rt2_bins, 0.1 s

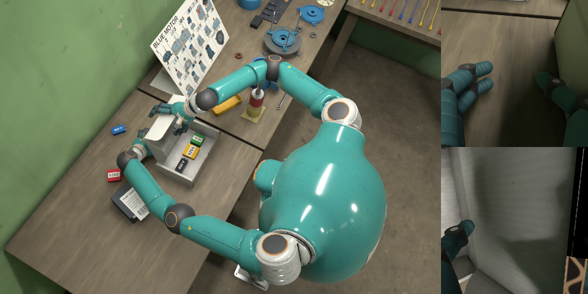R 584 -51 960, 60 24 -76, 78 5 63, 99, tips 0 -59 146, 12 58 147, -12 57 147. L 628 -39 836, 9 -80 -59, -100 -9 -3, 52, tips 0 36 145, 12 -34 147, -12 -34 146. Base. Camera 124 471 2086, 19 -42 -89, -87 -48 5

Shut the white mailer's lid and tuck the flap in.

0 130 128 127 128 121 127 54 128 128 128 128 128 128 128 128 128 128 128 128 128 128 128 147 128 128 128 128 128 128 128 128 128 128 128 128
